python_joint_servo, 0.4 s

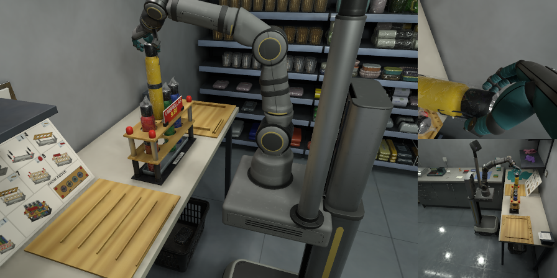R joints 2 1 8 77 -41 65 -2, 502 -81 1314, 2 -66 -75, 100 -1 3, 49, tips 13 8 104, 18 69 105, 4 70 105. Torso joints 580. Base. Camera 15 769 1524, 27 -82 -51, -95 -31 -2
arm.servo_j([0.038, 0.016, 0.141, 1.343, -0.712, 1.135, -0.037])
arm.gripper.move(0.049)
arm.move_thumb(0.013, 0.008, 0.104)
arm.move_index(0.018, 0.069, 0.105)
arm.move_middle(0.004, 0.070, 0.105)
torso.move(0.580)
base.move(0.000, 0.000, 0.000)

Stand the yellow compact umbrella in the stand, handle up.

arm.servo_j([0.038, -0.004, 0.140, 1.408, -0.725, 1.100, -0.003])
arm.gripper.move(0.034)
arm.move_thumb(0.013, 0.026, 0.103)
arm.move_index(0.017, 0.059, 0.104)
arm.move_middle(0.004, 0.063, 0.104)
